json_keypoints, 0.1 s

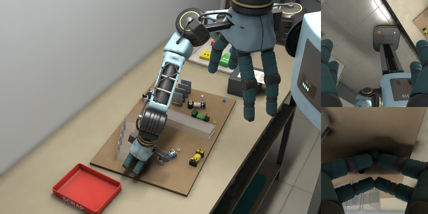R 518 -282 12, 20 -22 -96, 73 68 0, 4, tips 19 -10 109, 19 10 109, -19 7 108, -19 -7 108. L 463 198 634, 0 0 -100, 0 -100 0, 112, tips 19 66 131, 19 -66 131, -19 -66 131, -19 66 131. Base. Camera 766 705 1040, -25 -75 -61, -95 32 0
{"right": {"points": [493.6, -256.1, 126.3, 509.1, -290.0, 11.6, 526.5, -273.8, 11.6], "thumb": [18.6, -9.7, 108.8], "index": [18.6, 10.3, 108.7], "middle": [-18.6, 7.0, 108.3], "ring": [-18.6, -7.0, 108.3]}, "left": {"points": [462.6, 197.5, 754.1, 462.6, 131.7, 634.1, 462.6, 263.4, 634.2], "thumb": [18.6, 66.1, 131.1], "index": [18.6, -66.1, 131.0], "middle": [-18.6, -66.1, 131.0], "ring": [-18.6, 66.1, 131.0]}, "base": [0.0, 0.0, 0.000]}

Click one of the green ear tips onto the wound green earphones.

{"right": {"points": [493.9, -255.7, 145.3, 510.8, -288.6, 30.7, 525.5, -274.9, 30.7], "thumb": [18.5, -8.1, 108.3], "index": [18.6, 8.7, 108.3], "middle": [-18.6, 5.8, 107.5], "ring": [-18.6, -5.8, 107.5]}, "left": {"points": [462.6, 197.4, 754.2, 462.6, 131.6, 634.1, 462.6, 263.3, 634.2]}, "base": [0.2, -0.1, 0.000]}
